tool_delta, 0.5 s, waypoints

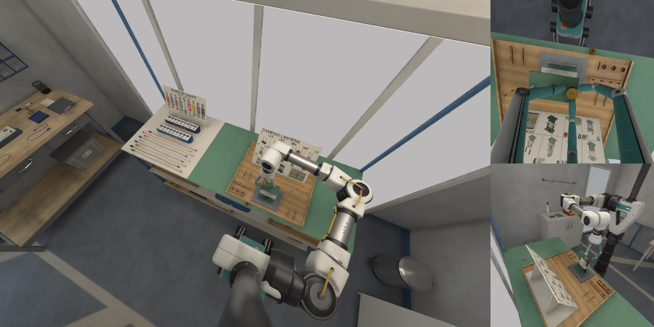R 112 933 365, 0 100 0, -69 0 72, 31, tips 0 -22 199, 19 11 199, -19 11 199. Base. Camera 1137, 0 88 48, 100 0 0

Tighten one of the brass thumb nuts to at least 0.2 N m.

R500500500500500500473t500516496i482490494m518489495 B500500500
